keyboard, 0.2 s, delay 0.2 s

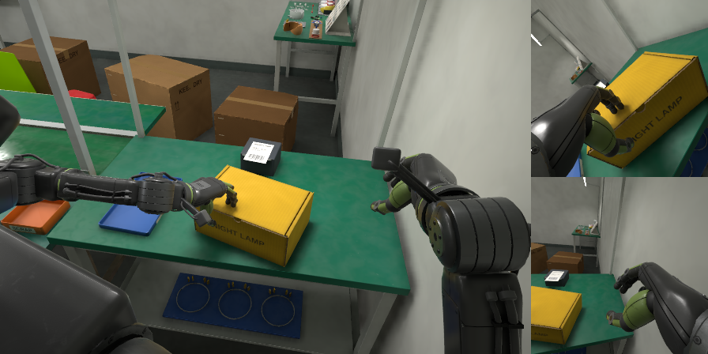R 203 338 403, -24 80 55, 57 -34 75, 40, tips 15 19 124, 24 74 126, 7 74 125, -10 40 66, -22 39 60. L -88 598 619, 19 95 24, -58 31 -75, 53, tips 15 -13 124, 24 -81 125, 6 -81 125, -10 -40 66, -21 -39 59. Base. Camera 716, 2 62 79, 100 -4 0

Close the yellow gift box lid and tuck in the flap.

L> f2 x1 middle 1 -1 0
